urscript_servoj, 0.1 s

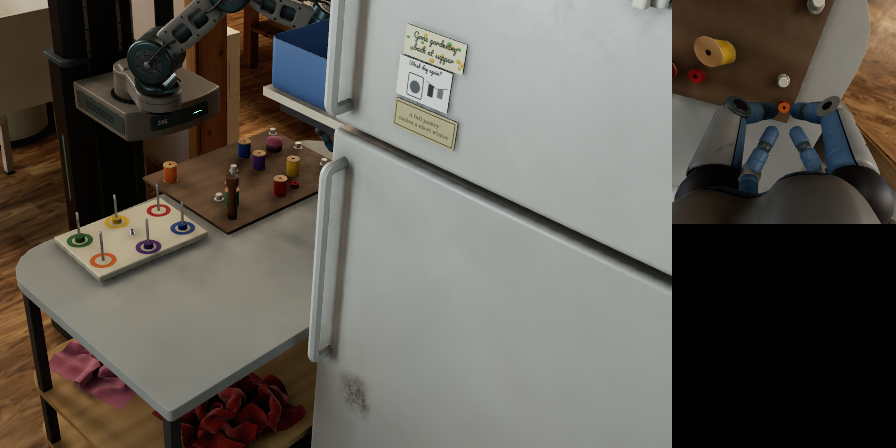R joints 18 -53 37 78 0 65 -29, 596 212 77, 0 0 -100, 44 90 0, 30, tips 0 -24 158, 24 0 158, 0 25 158, -24 0 158. Torso joints 530. Camera 1808 -1103 988, -57 62 -54, 70 71 7
servoj([0.3104, -0.9181, 0.6505, 1.3609, 0.0006, 1.1355, -0.5083])
rq_move(207)
set_thumb([0.000, -0.024, 0.158])
set_index([0.024, 0.000, 0.158])
set_middle([0.000, 0.025, 0.158])
set_ring([-0.024, 0.000, 0.158])
set_torso([0.530])

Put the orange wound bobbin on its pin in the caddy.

servoj([0.3119, -0.9186, 0.6590, 1.3646, 0.0001, 1.1228, -0.5087])
set_thumb([0.000, -0.025, 0.158])
